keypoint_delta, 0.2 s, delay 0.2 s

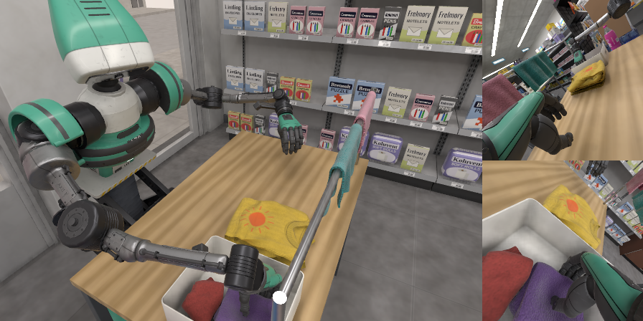R 15 631 375, -8 98 -16, 47 18 87, 43, tips 15 17 124, 21 75 125, 4 75 125, -13 76 122, -27 78 109. L 158 549 910, 4 91 -42, -11 42 90, 34, tips 14 -23 124, 21 -72 126, 4 -71 126, -13 -72 122, -28 -74 109. Base. Camera 666, -1 55 84, 100 2 0

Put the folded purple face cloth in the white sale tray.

R499476498503503509499499502t500500500i500500500m500500500r500500500l500501500 L500500500500502504501498496t500500500i500500500m500500500r500500500l500501500 B500500500
